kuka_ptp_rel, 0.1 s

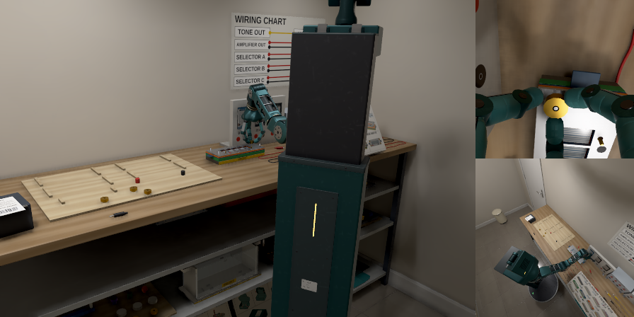R joints -52 48 78 -9 -86 -168, 448 448 58, 1 0 -100, -79 -61 -1, 25, tips 0 -22 151, 17 10 150, -18 10 150. Torso joints 595. Base. Camera -1172 -204 503, 87 39 -29, 41 -91 2

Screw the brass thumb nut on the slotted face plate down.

GRIP(1.5)
SET_thumb({thumb_x 0.0, thumb_y 12.2, thumb_z -5.0})
SET_index({index_x -14.5, index_y -8.0, index_z -8.2})
SET_middle({middle_x 14.7, middle_y -8.1, middle_z -8.4})
